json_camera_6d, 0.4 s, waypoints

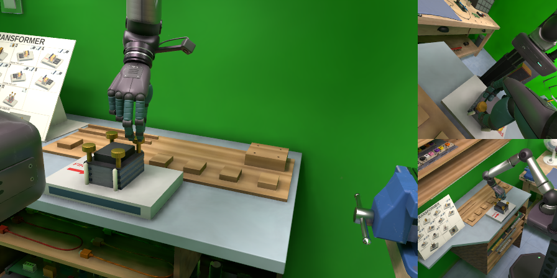R -146 -17 708, -7 94 35, -5 34 -94, 33, tips 15 23 125, 24 71 125, 6 71 125, -10 40 66, -21 39 60. Base. Camera 361, 6 -94 -34
{"arm": {"position": [-0.146, -0.017, 0.708], "rotation": [0.997, 0.080, -0.023, -0.050, 0.343, -0.938], "gripper": 0.033, "thumb": [0.015, 0.023, 0.125], "index": [0.024, 0.071, 0.125], "middle": [0.006, 0.071, 0.125], "ring": [-0.010, 0.040, 0.066], "little": [-0.021, 0.039, 0.060]}, "base": [0.000, 0.000, 0.000]}

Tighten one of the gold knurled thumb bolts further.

{"arm": {"position": [-0.146, -0.003, 0.713], "rotation": [0.997, 0.077, -0.023, -0.049, 0.347, -0.937], "gripper": 0.034, "thumb": [0.015, 0.023, 0.125], "index": [0.023, 0.071, 0.125], "middle": [0.006, 0.071, 0.125], "ring": [-0.010, 0.040, 0.066], "little": [-0.021, 0.039, 0.059]}, "base": [0.000, 0.000, 0.000]}
